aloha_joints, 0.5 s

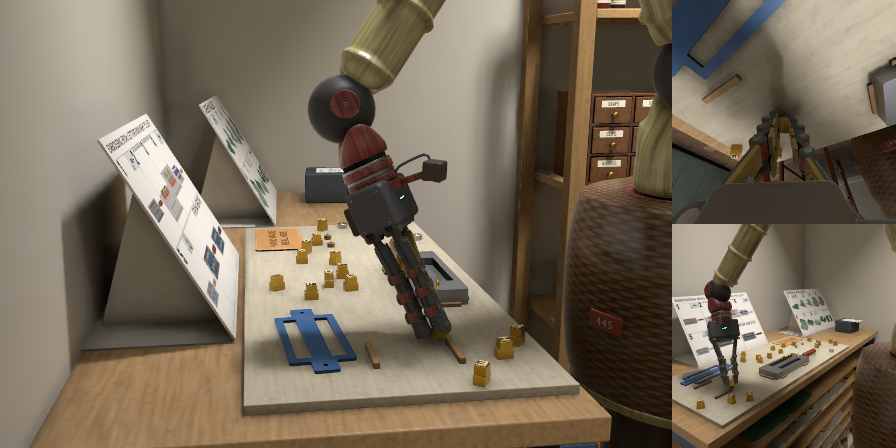R joints 6 29 31 83 22 57 32, 565 34 884, -26 34 -90, -80 -60 0, 13. Torso joints 240. Base. Camera 1088 714 1197, -48 -85 -22, -87 50 -1
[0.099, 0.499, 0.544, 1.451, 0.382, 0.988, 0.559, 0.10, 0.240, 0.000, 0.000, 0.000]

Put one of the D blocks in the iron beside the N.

[0.004, 0.220, 0.596, 1.704, 0.115, 0.679, 0.933, 0.06, 0.240, 0.000, 0.000, 0.000]
